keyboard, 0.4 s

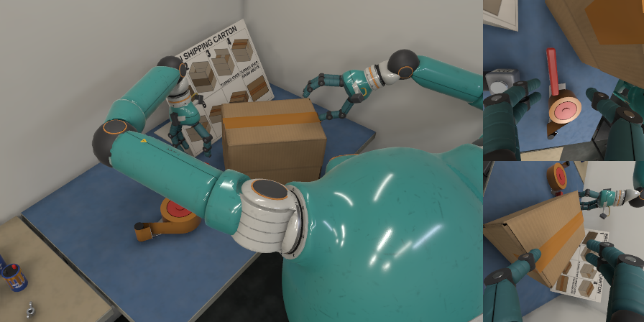R 198 706 964, -82 57 9, -55 -82 17, 69, tips 0 -44 146, 12 43 146, -12 42 147. L -129 819 911, 19 97 -15, 82 -24 -52, 69, tips 0 44 146, 12 -43 147, -12 -43 147. Base. Camera 1786, 0 69 73, 100 0 0

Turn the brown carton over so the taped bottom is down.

R> d44 f4 w23 k25 e13 j4 L> d14 r18 w18 i13 e14 l20
